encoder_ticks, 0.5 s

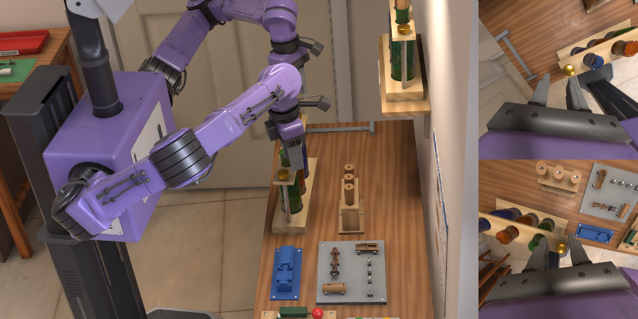R joints 125 9 73 91 95 92 17, 440 61 207, 4 5 -100, 49 -87 -2, 40. L joints -37 101 -121 124 67 120 -27, 400 309 222, 9 -4 -100, -51 -86 -1, 34. Torso joints 638. Base. Camera 794 -1325 1288, -26 76 -60, 96 23 -13
3465,2150,2882,3079,3133,3098,2241,40,1624,3199,673,3459,2807,3413,1735,34,638,0,0,2048

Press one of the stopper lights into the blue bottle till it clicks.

3388,2168,2899,3045,3086,2946,2074,40,1680,3014,699,3450,2689,3398,1758,34,638,0,0,2048
